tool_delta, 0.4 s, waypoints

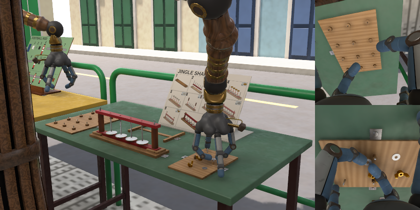R 192 509 1214, 0 100 1, -100 0 -4, 11, tips 0 -15 163, 124 0 173, 0 16 163, -127 0 171. L -494 339 1764, 0 100 0, -99 0 13, 55, tips 0 38 168, 146 0 157, 0 -37 168, -146 0 157. Base. Camera 520, 0 24 97, 100 2 0

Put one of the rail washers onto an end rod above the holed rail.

R470537452500501500489t500504497i498500501m500494496r505500504 L500501500500500500499t500499500i500500500m500500500r500500500 B500500500
